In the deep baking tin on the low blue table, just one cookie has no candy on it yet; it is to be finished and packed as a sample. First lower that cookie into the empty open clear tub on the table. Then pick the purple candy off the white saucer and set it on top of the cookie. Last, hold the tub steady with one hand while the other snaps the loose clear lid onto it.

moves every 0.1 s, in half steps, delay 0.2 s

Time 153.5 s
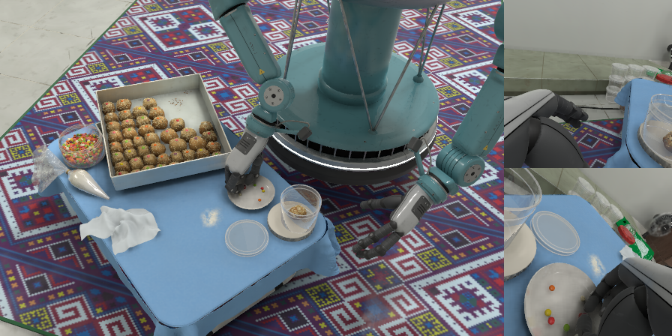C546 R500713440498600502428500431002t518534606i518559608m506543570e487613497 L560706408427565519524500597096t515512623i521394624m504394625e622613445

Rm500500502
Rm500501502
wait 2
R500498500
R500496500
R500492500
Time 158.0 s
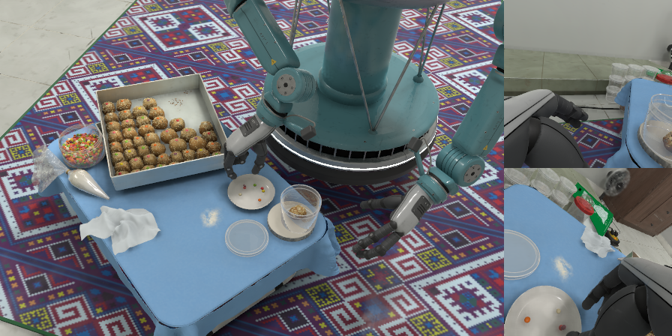C546 R500700440500600501403500474016t515524624i515567625m507543574e494614500 L560706408427565519524500597096t515512623i521394624m504394625e622613445

R499496498500530500500t500504500i500496500
R500498500500532500500t500504500
R501498502500532500500t500503499i501495499
R503500500500532500500t500501500i500499500
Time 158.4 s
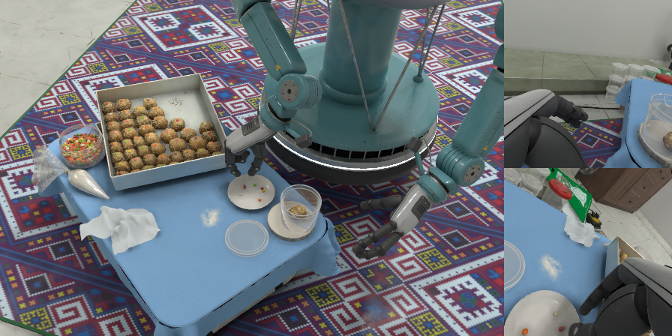C546 R500699439500600500400500497005t515532625i515561626m507543574e499614496 L560706408427565519524500597096t515512623i521394624m504394625e623613445

R502502499500530500500t500501500
R500502500500530500500
R500500500500532500500
R501500502500532500500e508498474
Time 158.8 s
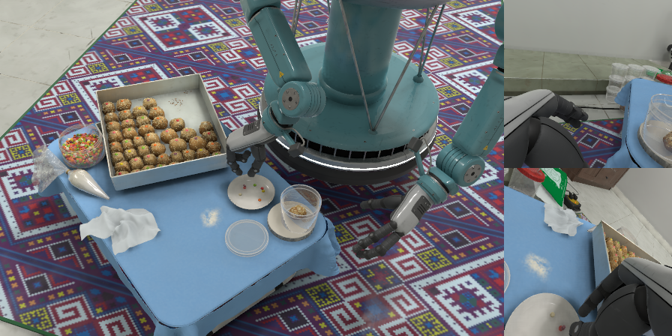C546 R501700439500600500402500520003t515534624i516559626m507543574e504614493 L561706408427565519524500597096t515512623i521394624m504394625e623613445

R500502500500532500500e498498470
R500502500500532500500e493500470
R501502502500530500500e494500472
R501500502500530500500e493498473
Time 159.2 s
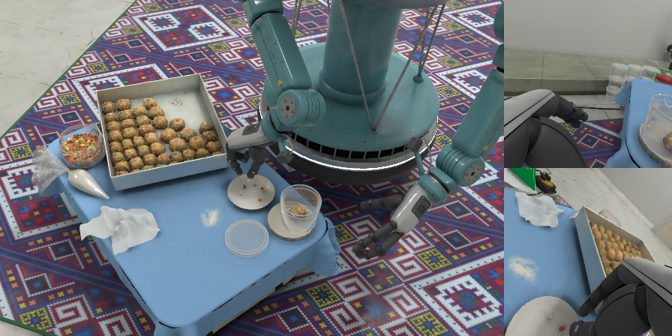C546 R501700440500600500410500543002t515534624i516559626m507543574e504614487 L560706408427565519525500597096t515512623i521394624m504394625e622613445

R500500500500528500500
R500502500500524500500e491500477
R500502500500514500500
hold
